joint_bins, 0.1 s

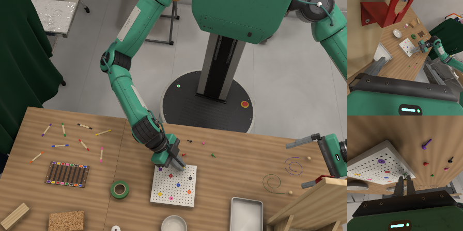R joints 41 23 -43 89 -109 73 136, 638 -35 41, 11 66 -74, -99 12 -4, 9. L joints 46 51 -21 99 -80 80 -4, 629 290 281, 30 -75 -59, -67 -61 43, 110. Torso joints 623. Camera 1080 -4 1156, -49 -9 -87, -28 96 6

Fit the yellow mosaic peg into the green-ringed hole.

127 128 128 128 128 127 127 17 128 128 128 128 128 128 128 255 128
